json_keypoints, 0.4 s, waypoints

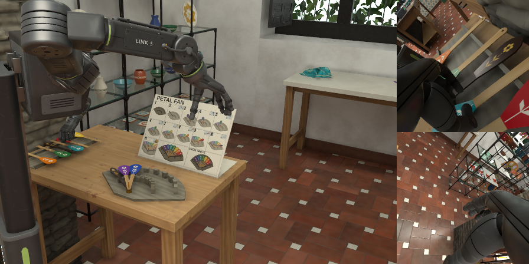R 336 -450 1300, 0 0 -100, 100 0 0, 81, tips 13 -10 103, 18 89 104, 3 90 105, -11 90 102, -24 88 86. L 217 563 878, 0 0 -100, 88 48 0, 10, tips 14 -23 90, 14 -56 91, 6 -37 62, -8 -34 56, -18 -33 50. Base. Camera -235 -1300 1639, 50 79 -36, 85 -53 2
{"right": {"points": [336.5, -449.8, 1419.6, 286.0, -449.7, 1299.7, 386.6, -449.6, 1299.6], "thumb": [12.5, -10.4, 103.3], "index": [17.8, 89.0, 104.3], "middle": [3.3, 89.6, 105.3], "ring": [-10.6, 89.9, 102.2], "little": [-23.7, 87.8, 85.8]}, "left": {"points": [216.6, 563.4, 998.5, 229.9, 570.2, 878.4, 203.1, 555.7, 878.5], "thumb": [14.0, -23.2, 90.2], "index": [14.4, -55.8, 91.3], "middle": [5.6, -36.8, 61.9], "ring": [-8.1, -34.0, 55.5], "little": [-17.8, -33.1, 49.7]}, "base": [0.0, 0.0, 0.000]}

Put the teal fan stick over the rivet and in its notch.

{"right": {"points": [336.4, -450.2, 1419.5, 285.9, -449.9, 1299.6, 386.5, -449.8, 1299.4]}, "left": {"points": [213.7, 566.3, 974.3, 226.1, 573.5, 854.2, 198.8, 559.7, 854.5], "thumb": [14.1, -23.3, 90.2], "index": [14.1, -55.8, 91.2], "middle": [5.6, -36.1, 61.3], "ring": [-8.1, -34.0, 55.6], "little": [-17.7, -33.1, 49.7]}}
